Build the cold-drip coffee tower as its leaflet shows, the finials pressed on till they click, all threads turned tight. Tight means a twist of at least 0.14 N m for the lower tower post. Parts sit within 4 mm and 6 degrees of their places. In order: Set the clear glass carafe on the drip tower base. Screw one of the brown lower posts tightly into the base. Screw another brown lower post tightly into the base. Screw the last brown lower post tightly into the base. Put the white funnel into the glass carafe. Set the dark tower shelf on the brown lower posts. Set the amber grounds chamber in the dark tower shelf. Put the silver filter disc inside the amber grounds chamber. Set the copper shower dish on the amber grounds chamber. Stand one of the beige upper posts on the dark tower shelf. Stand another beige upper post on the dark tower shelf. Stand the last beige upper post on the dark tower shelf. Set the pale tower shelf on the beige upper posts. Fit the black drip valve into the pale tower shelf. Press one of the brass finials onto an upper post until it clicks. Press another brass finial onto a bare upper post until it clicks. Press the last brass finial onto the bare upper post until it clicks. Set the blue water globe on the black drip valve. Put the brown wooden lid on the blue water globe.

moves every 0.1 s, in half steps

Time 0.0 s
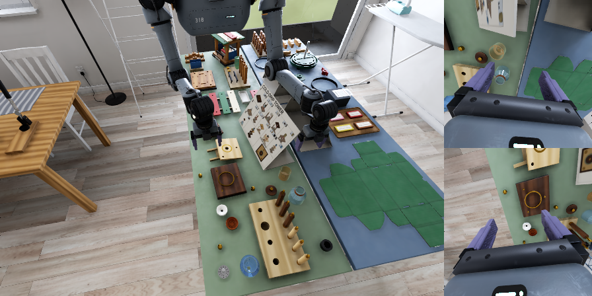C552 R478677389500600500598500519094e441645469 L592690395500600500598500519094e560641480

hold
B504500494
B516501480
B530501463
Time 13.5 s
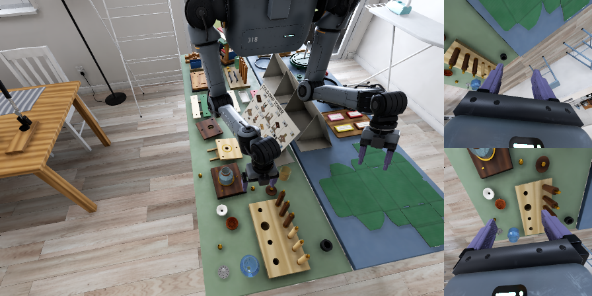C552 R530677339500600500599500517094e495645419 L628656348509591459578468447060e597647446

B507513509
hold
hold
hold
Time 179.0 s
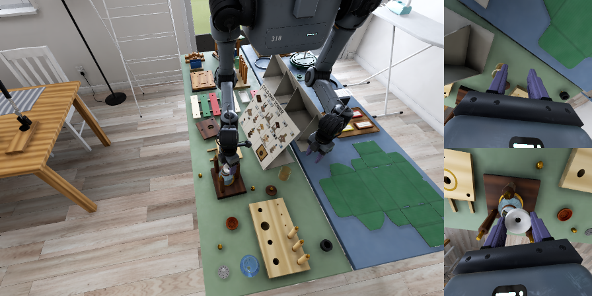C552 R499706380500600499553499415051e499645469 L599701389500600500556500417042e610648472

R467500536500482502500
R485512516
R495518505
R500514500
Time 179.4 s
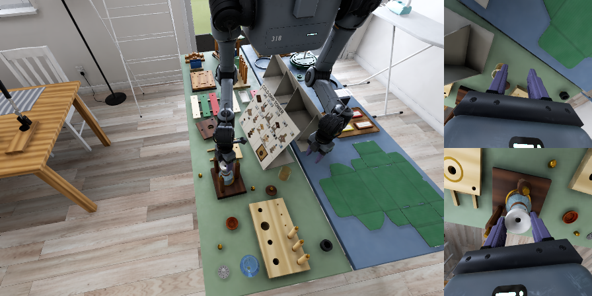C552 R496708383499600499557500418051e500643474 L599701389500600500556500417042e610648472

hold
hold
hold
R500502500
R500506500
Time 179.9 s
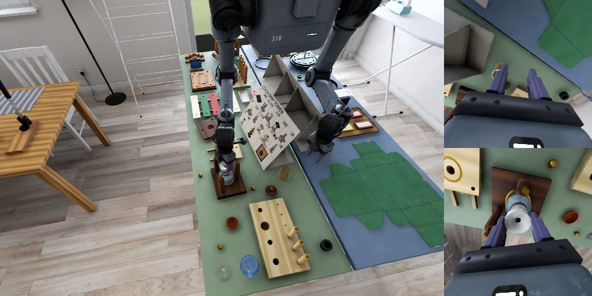C552 R496709383499600499557500418051e500643474 L599701388500600500556500417042e610648472

R500510500502500500500
R500512500
R500510500
R500510500
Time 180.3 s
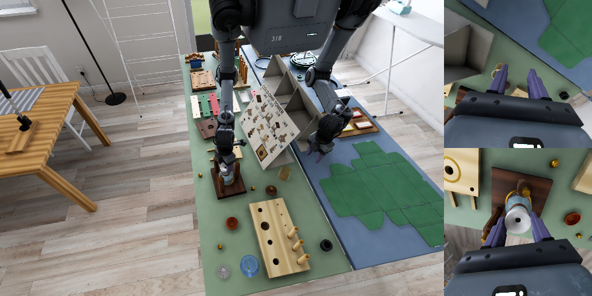C552 R496711383499600500557500418051e500643473 L599701388500600500556500417042e610648472

R500512500
R500512500
R500510500
R500510500
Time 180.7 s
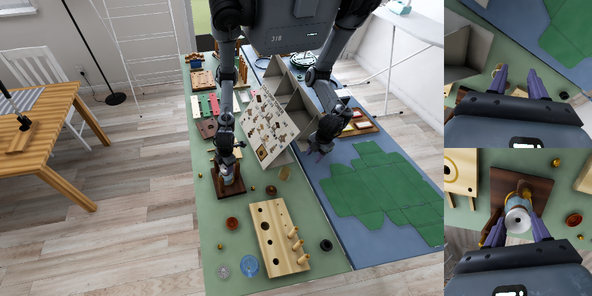C552 R497714383499600500557500418051e500644473 L599701388500600500556500417042e610648472

R500512500
R500512500
R500510500
R500512500
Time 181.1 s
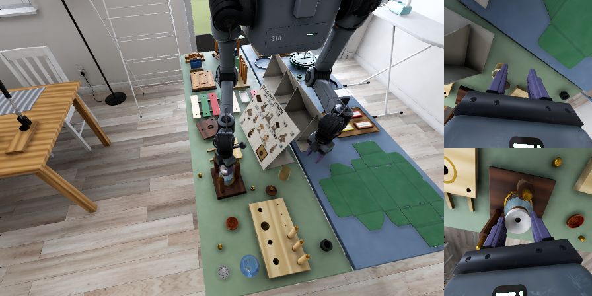C552 R496716383499600500557501418051e500644472 L599701388500600500556500417042e610648472

R500500500
hold
hold
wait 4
R500502500
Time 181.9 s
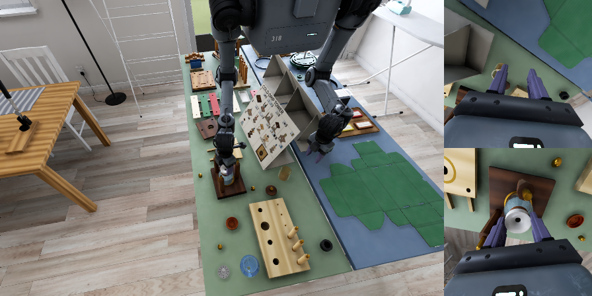C552 R497716383499600500557500418051e500644472 L599701388500600500556500417042e610648472

R500506502
R500512502
hold
R500500500
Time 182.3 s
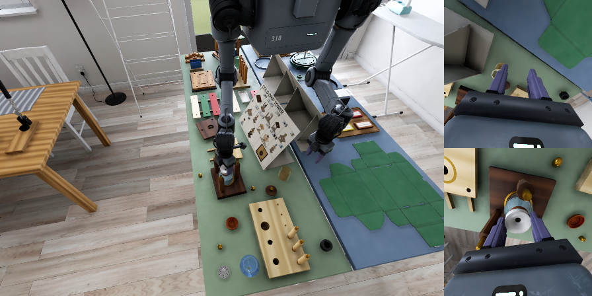C552 R497716383499600500557501418051e500644472 L599701388500600500556500417042e610648472

hold
hold
hold
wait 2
R500488502
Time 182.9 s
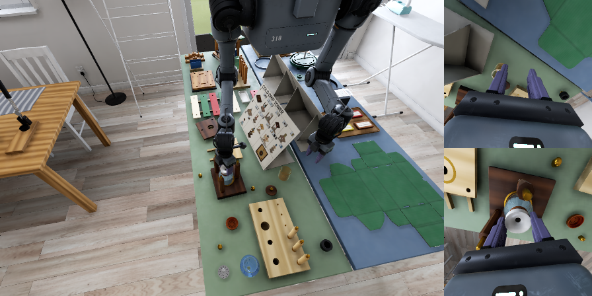C552 R496716383499600500557500418051e500644472 L599701388500600500556500417042e610648472

R500478502
R500476500
R500480498
R500486498
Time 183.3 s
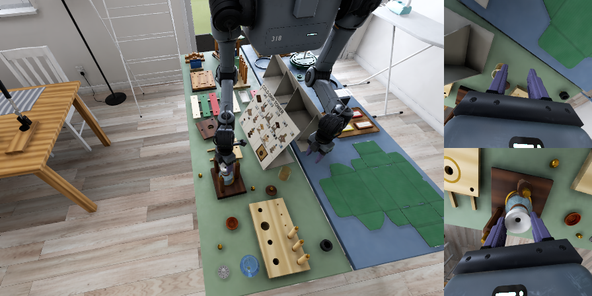C552 R497711383499600500557500418051e500643473 L599701388500600500556500417042e610648472

hold
hold
hold
R500502498497500503500
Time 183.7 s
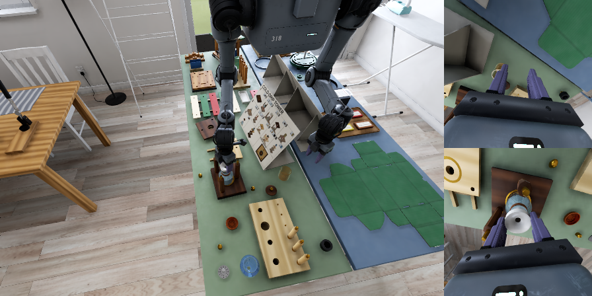C552 R497710383499600500557500418051e500643473 L599701388500600500556500417042e610648472

R500504498491500508500
R500508500491500508500
R500510502
R502512500
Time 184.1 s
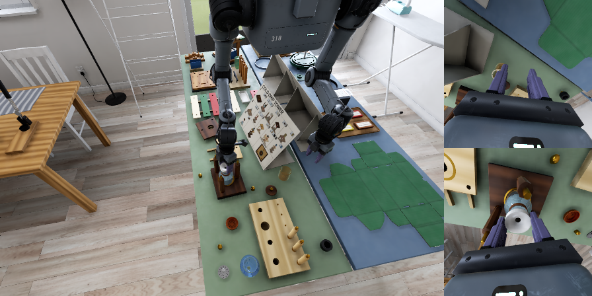C552 R497712383495600495557499418051e493642475 L599701388500600500556500417042e610648472

R502512500
R500510500
R500510500
R500510500
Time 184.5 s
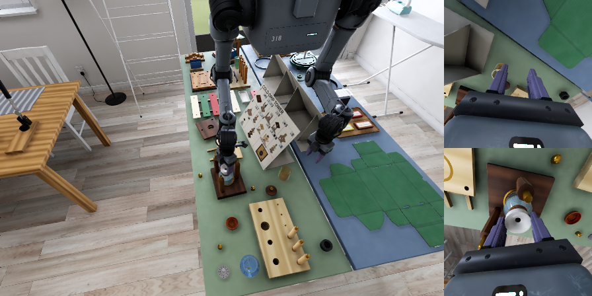C552 R497715383495600495557499418051e494643474 L599701388500600500556500417042e610648472

R500512500
R500512500
R500500500
hold
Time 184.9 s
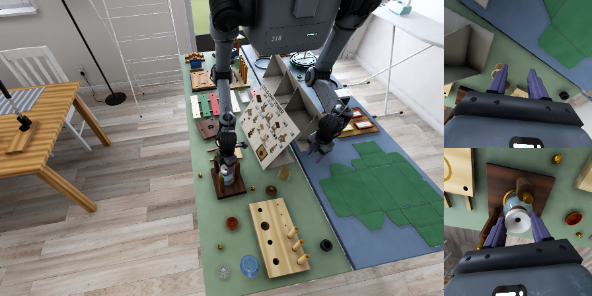C552 R497716383495600495557499418051e494643474 L599701388500600500556500417042e610648472

hold
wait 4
R500502500
R500506500500500502500
R500512500
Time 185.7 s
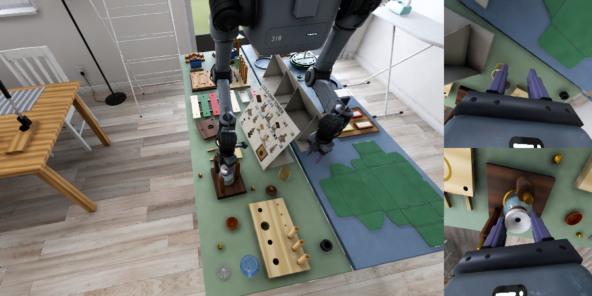C552 R497716383494600496557500418051e493643474 L599701388500600500556500417042e610648472

R500514500
R502498502
R502496502
hold
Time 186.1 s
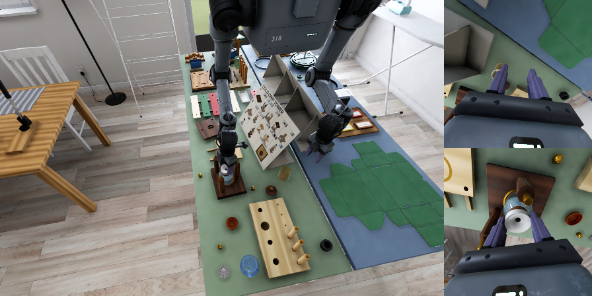C552 R497716383494600496557500418051e492643474 L599701389500600500556500417042e610648472

hold
hold
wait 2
R500502500
R500506500
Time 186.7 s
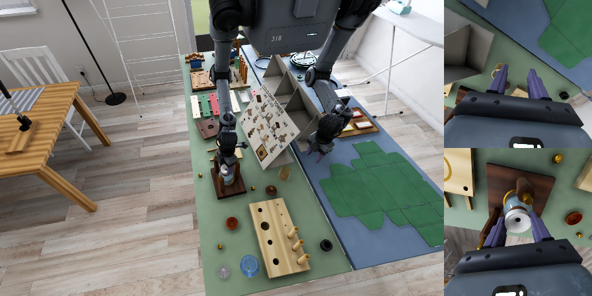C552 R497716383494600496557500418051e492643474 L599701388500600500556500417042e610648472

R500506500
R500508500
hold
R500506500
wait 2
R502504500
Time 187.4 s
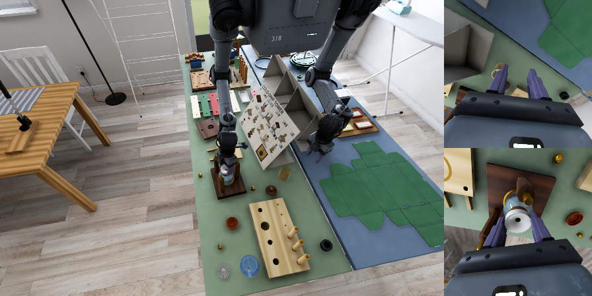C552 R497716383494600496557500418051e492643474 L599701388500600500556500417042e610648472

R500504500
R498506500
R497506503
R499506504
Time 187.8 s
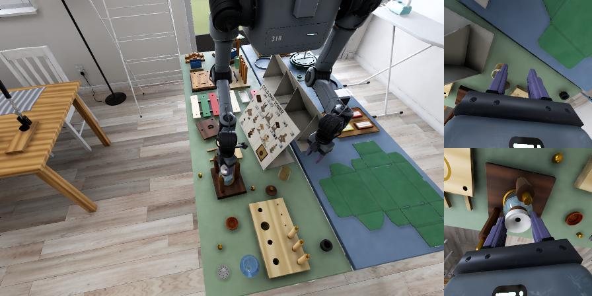C552 R497716383494600496557500418051e493643474 L599701388500600499556499417042e610648472

R499506506
R502506508
R504506507
R505506505
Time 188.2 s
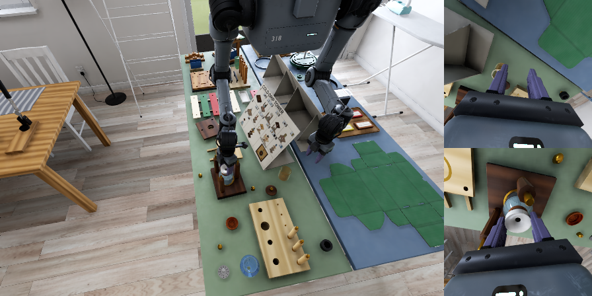C552 R497716383494600495557500418051e492642474 L599701388500600500556500417042e610648472

R504506501
R503506497500500498500
R505506497
R503504497
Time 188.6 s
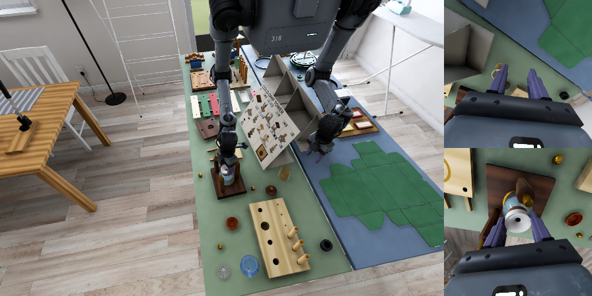C552 R497717383494600495557499418051e493643474 L599701388500600500556500417042e610648472

R500502500500498500500
R500504500
R500504502500500500500
R500506502
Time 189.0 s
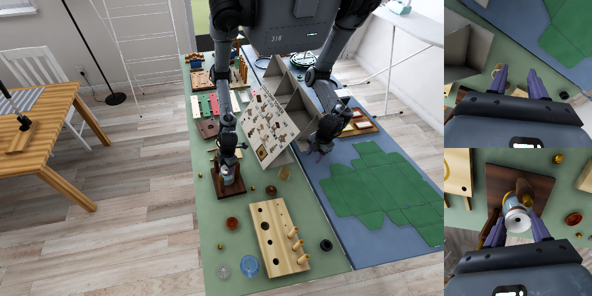C552 R497717383494600495558499418051e492643474 L599701388500600500556500417042e610648472

hold
R500508502500500502500
hold
hold
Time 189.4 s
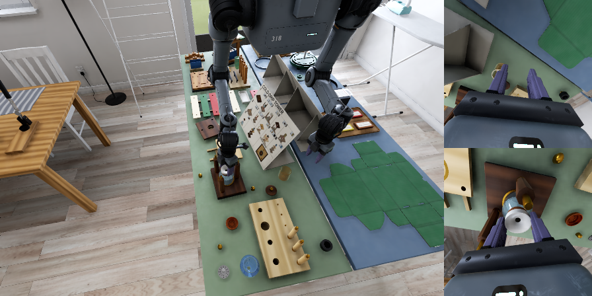C552 R497717383493600494558500418051e490642474 L599701388500600500556500417042e610648472

R498504500
R498504500500500500500
hold
R500506502500500502500
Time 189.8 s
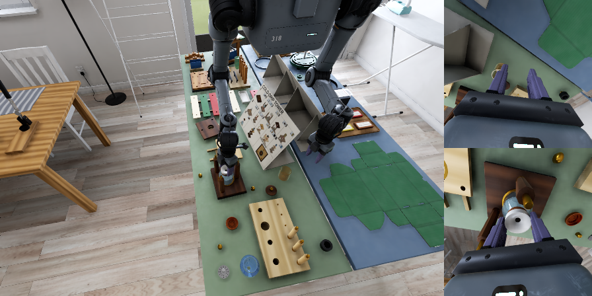C552 R497717383493600494558499418050e490642474 L599701388500600500556500417042e610648472

hold
hold
hold
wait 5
R502506502
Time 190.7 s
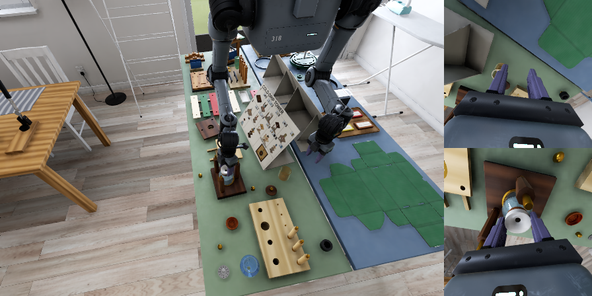C552 R497717383492599494558499418050e489642474 L599701388500600500556500417042e610648472

R502506500
R500506500
R498506502
hold
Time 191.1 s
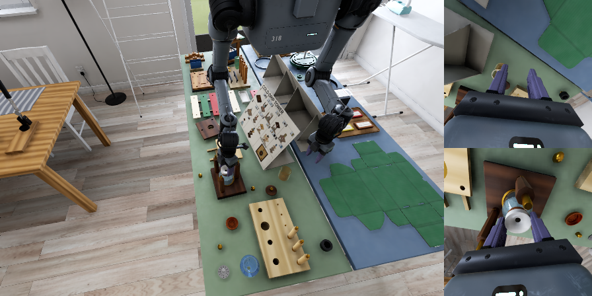C552 R497717383492599494558499418050e489642474 L599701388500600500556500417042e610648472

R499506504
R497506507
R500506508
hold
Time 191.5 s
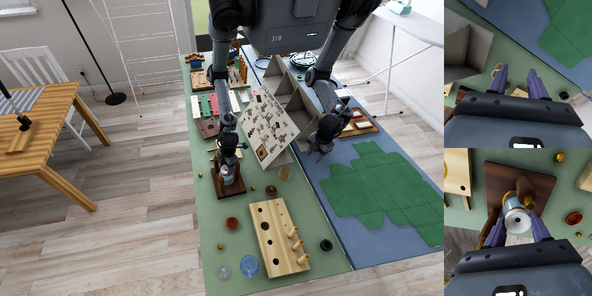C552 R497717383492599493558499418050e489642474 L599701388500600500556500417042e610648472

R501506506
R503506505
R507506503
R506506501
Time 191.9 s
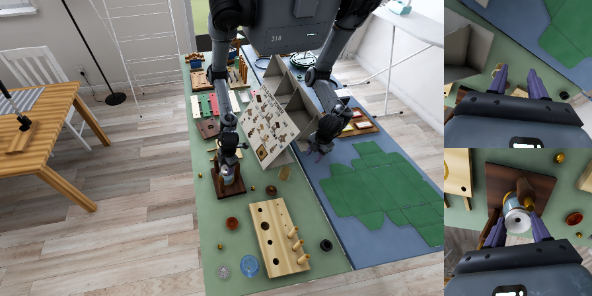C552 R497717383492599494558500418050e489642474 L599701388500600500556500417042e610648472

R504506499
R505506497
R505506495
R503506493500500498500
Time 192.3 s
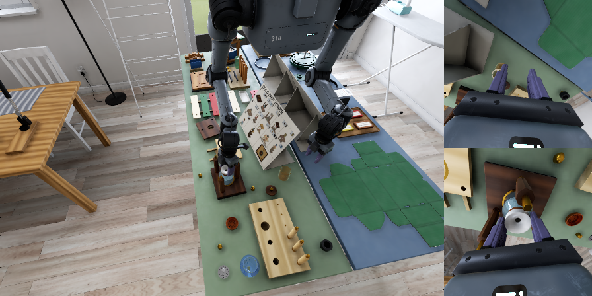C552 R497717383492599494558500418050e488642473 L599701389500600500556500417042e610648472

hold
R503504497
hold
R499504496
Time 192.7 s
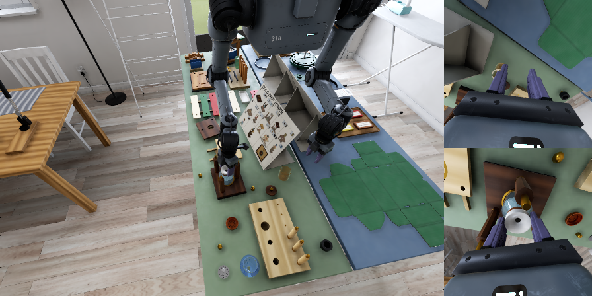C552 R497717382492600494558500418050e489643473 L599701389500600500556500417042e610648472

hold
R500504498
R496504499
R496504501
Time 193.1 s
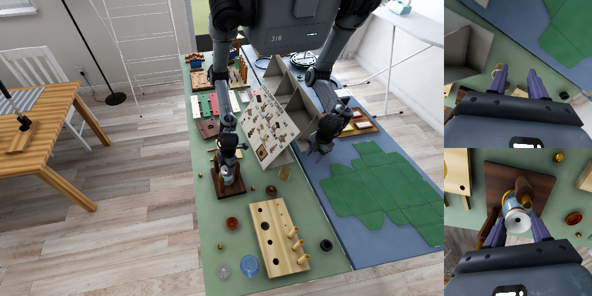C552 R497717382493600494558499419050e490643473 L599701389500600500556500417042e610648472

R496504501
R497504503
R495504505
R497506507
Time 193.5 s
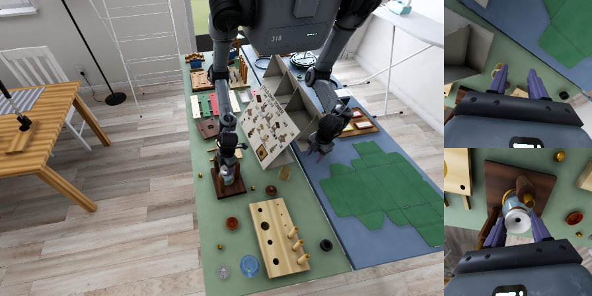C552 R496717383493600494558499418050e490642474 L599701388500600500556500417042e610648472

R499506506
R503506505
R506506507
R506506507
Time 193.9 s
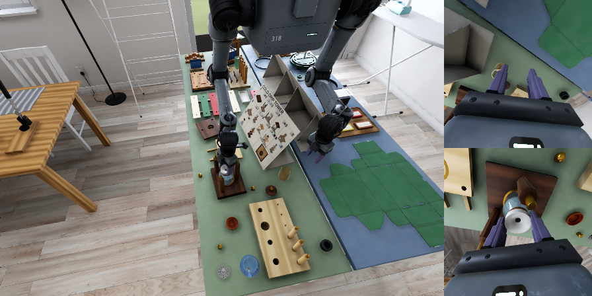C552 R497717383492600494558499418050e489642475 L599701388500600500556500417042e610648472

R505504503
hold
R506506501
hold
